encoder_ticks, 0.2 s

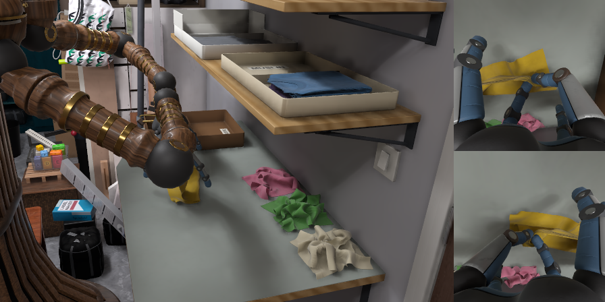R joints 33 66 -100 122 59 -91 33, 507 6 874, 10 6 -99, 53 84 10, 0, tips 0 -1 177, 115 0 177, 2 17 175, -116 0 177. L joints 58 78 -110 129 63 -78 14, 520 188 875, 10 -6 -99, -47 88 -10, 0, tips 0 19 175, 116 0 177, 2 0 177, -116 0 177. Torso joints 351. Camera 379 -1275 1552, 21 89 -41, 98 -22 3
2419,2802,908,3441,2718,1011,2422,0,0,-1,177,115,0,177,2,17,175,-116,0,177,2707,2938,801,3521,2769,1162,2207,0,0,19,175,116,0,177,2,0,177,-116,0,177,351

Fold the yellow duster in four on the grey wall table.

2412,2792,905,3419,2743,1009,2406,0,0,24,158,116,0,177,0,-16,151,-116,0,177,2696,2934,795,3499,2804,1155,2188,0,0,-2,161,116,0,177,0,35,146,-115,0,177,351
